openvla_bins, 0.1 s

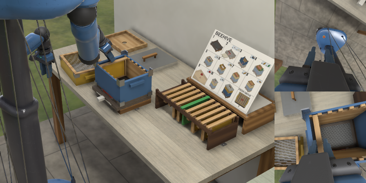R -145 -184 2418, 38 60 71, 57 45 -69, 23. L -464 -91 2237, -1 84 55, 77 36 -53, 32. Base. Camera 1381, 1 -84 -54

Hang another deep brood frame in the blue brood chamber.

143 129 118 126 127 129 70 128 128 128 128 128 128 86 128 128 128
